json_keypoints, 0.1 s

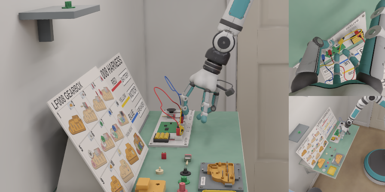R 663 -34 76, 41 -2 -91, 87 -29 40, 33, tips 0 -25 147, 111 -36 131, 15 20 146, -14 20 146, -106 -35 135. Camera 1033 1455 521, -14 -96 -24, -99 15 -4
{"arm": {"points": [614.0, -31.2, 185.4, 640.0, -26.5, 65.4, 686.4, -41.8, 86.7], "thumb": [0.0, -24.8, 146.7], "index": [111.5, -35.8, 130.5], "middle": [14.5, 20.2, 146.4], "ring": [-14.4, 19.6, 146.3], "little": [-105.8, -34.8, 135.3]}}

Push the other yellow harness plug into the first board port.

{"arm": {"points": [623.2, -33.0, 191.3, 641.3, -24.4, 70.1, 689.2, -39.4, 87.9], "thumb": [0.0, -24.5, 146.8], "index": [114.3, -36.7, 127.6], "middle": [14.4, 20.0, 146.4], "ring": [-14.3, 19.6, 146.3], "little": [-109.9, -36.2, 131.5]}}
